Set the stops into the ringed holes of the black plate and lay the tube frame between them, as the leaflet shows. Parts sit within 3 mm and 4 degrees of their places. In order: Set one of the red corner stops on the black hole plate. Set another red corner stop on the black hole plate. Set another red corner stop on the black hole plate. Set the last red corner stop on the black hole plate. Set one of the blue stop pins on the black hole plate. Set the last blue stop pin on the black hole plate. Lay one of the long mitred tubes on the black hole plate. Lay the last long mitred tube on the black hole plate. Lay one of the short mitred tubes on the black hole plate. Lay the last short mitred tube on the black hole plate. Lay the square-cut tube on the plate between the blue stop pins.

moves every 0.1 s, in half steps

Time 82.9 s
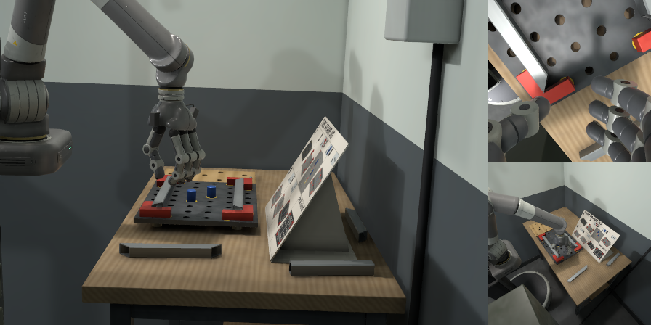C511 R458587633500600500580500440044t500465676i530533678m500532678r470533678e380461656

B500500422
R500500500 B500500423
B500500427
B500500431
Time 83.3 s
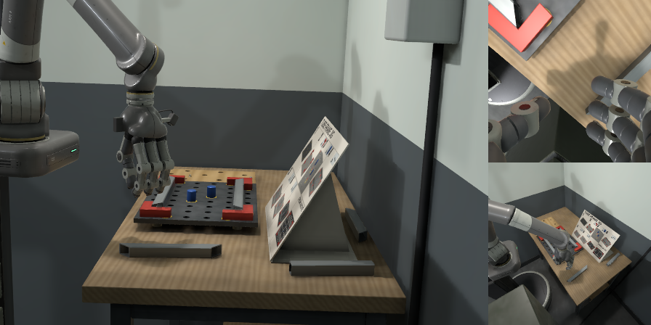C511 R443587607500600500564500423044t500465676i530533678m500532678r470533678e373461647

B500500437
B500500442
B500500449
B500500456
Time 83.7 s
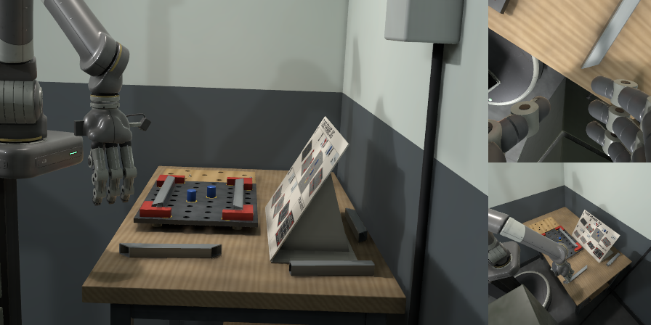C511 R428587590500600500549500413044t500465676i530533678m500532678r470533678e367461642

R501500502 B500500463
B500500471
B500500480
B500500489
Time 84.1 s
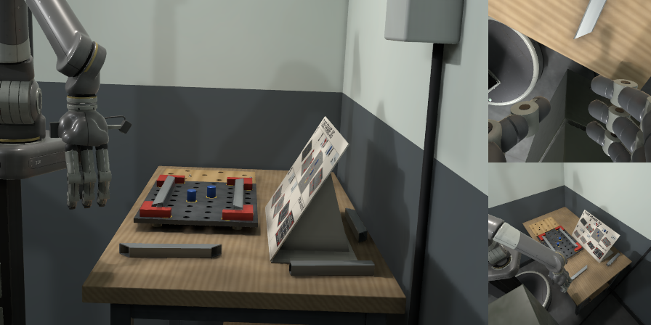C511 R420587582500600500541500409044t500465676i530533678m500532678r470533678e363461640

R503500500 B502500498
B512500506
R503500500 B526500515
B540500522
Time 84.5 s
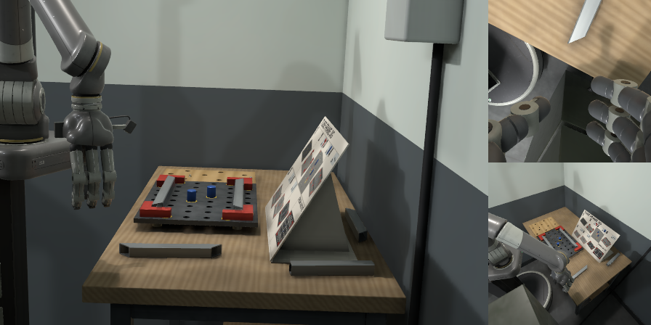C511 R426587581501600500542500409044t500465676i530532678m500532678r470533678e368461638

B550501528
B555501531
R501500502 B555501529
B549501526
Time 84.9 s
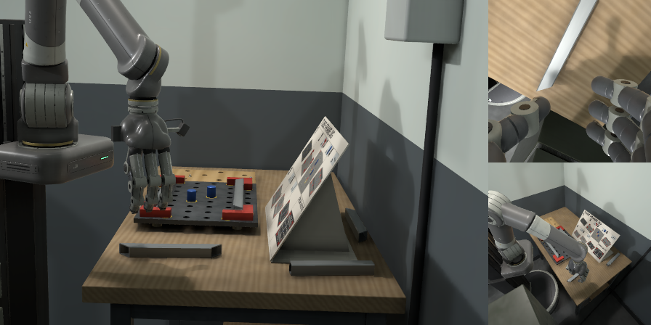C511 R455587579500600500550500413044t500465676i530533678m500532678r470533678e393461630

B538501521
B524500513
B510500505
R494498499
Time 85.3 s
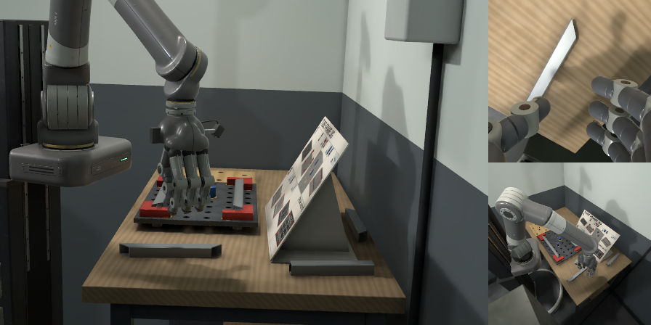C511 R470587579500600500553500416044t500465676i530533678m500532678r470533678e406461628

hold
hold
R500504500500502500500 B500500500
R492518510500518500500
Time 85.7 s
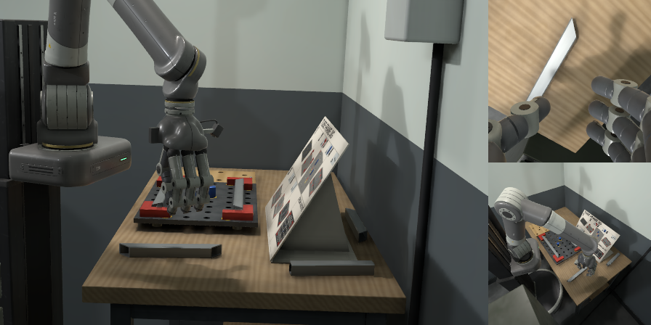C511 R470587579500600500553500415044t500465676i530533678m500532678r470533678e406461628

R485536520500538500500
R481550528500556500500
R477558531500564500500
R480550527500548500500
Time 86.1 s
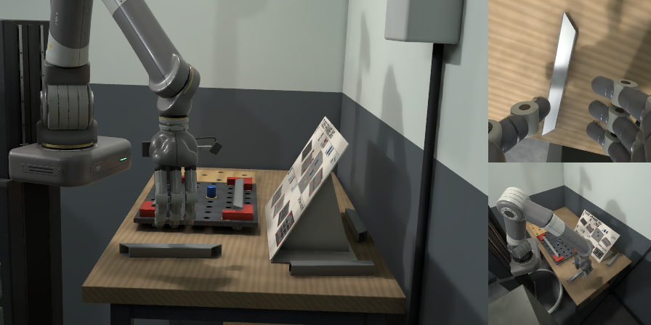C511 R466598584500600500517500401044t500465676i530533678m500533678r470533678e408461628

R485536520499524498500
R492518510
R498504504
R500500500500500500500
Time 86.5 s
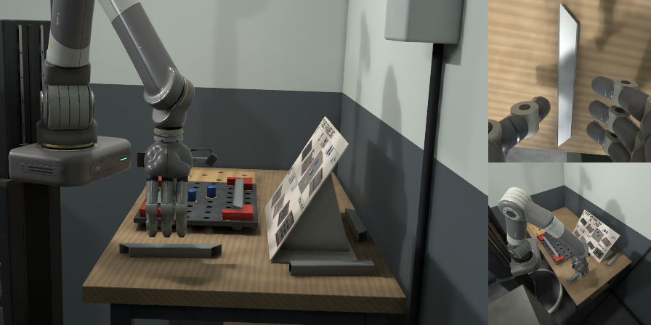C511 R464603587500600500506500400044t500465676i530533678m500533678r470533678e409461627

hold
R500502500
R505514504
R507532507500498500500
R507546507
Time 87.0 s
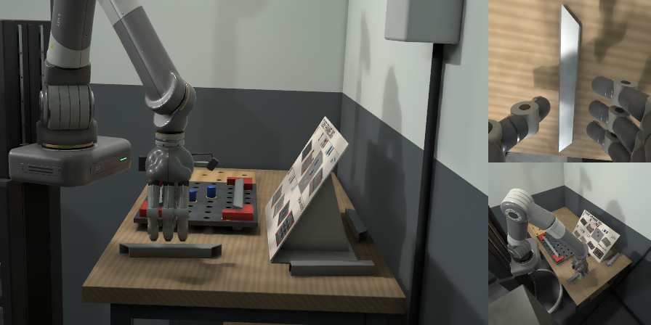C511 R465606588500600500507500400044t500465676i530533678m500533678r470533678e411463625

R505552504t500504500i500496500m500495500r500496500
R502542503t500505500i500495500r500495500
R501526502500498500500t500508500i500492500m500491500r500491500
R500512500t500508500i500493500m500493500r500492500
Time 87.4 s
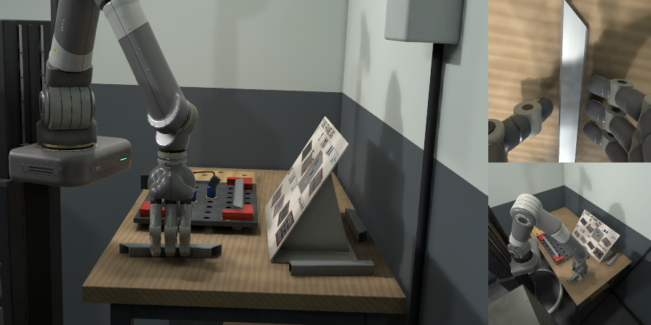C511 R465615589500600500507500400034t500470676i530528678m500527678r470528678e415467619

R500506500t500507498i500497499m500496499r500497499
Rt500502500i500498500m500497500r500497500
R498502501t500504500i500496500m500495500r500495500
Rt500503501r500496500
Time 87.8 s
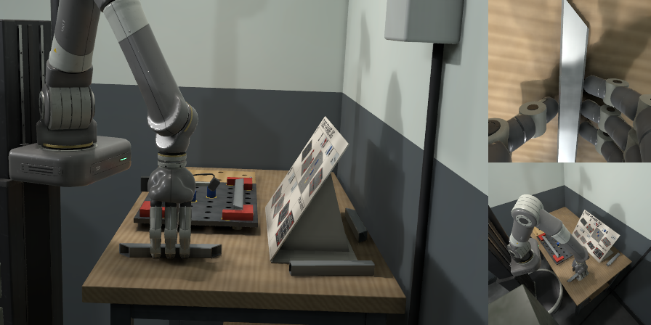C511 R465616589500600500508500400024t500475675i530523678m500522678r470522678e416467619

Ri500496500m500499500r500496500
Rt500506498i500497499m500496498r500497499
Rt500516493i500493497m500490496r500491497
Rt500524489i500489496m500486495r500487495
Rt500521491m500488496r500488496
